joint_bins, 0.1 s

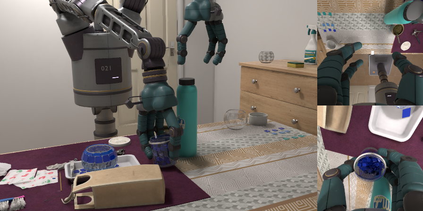R joints 0 94 19 29 -47 53 -168, 978 -26 63, 20 3 -98, -96 -17 -20, 79, tips 0 -55 235, 37 39 236, 0 53 235, -37 38 235. L joints -3 42 -7 86 -19 52 100, 763 247 352, 0 0 -100, 0 -100 0, 147, tips 0 97 234, 37 -40 241, 0 -78 238, -37 -40 241. Torso joints 237. Camera 1967 -456 473, -90 37 -23, 39 92 -2

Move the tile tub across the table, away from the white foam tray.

128 128 128 128 128 128 128 80 128 128 128 128 128 128 128 128 128 128 128 128 128 128 128 128 128 128 128 168 128 126 128 128 131 127 128 129 128 128 131 127 128
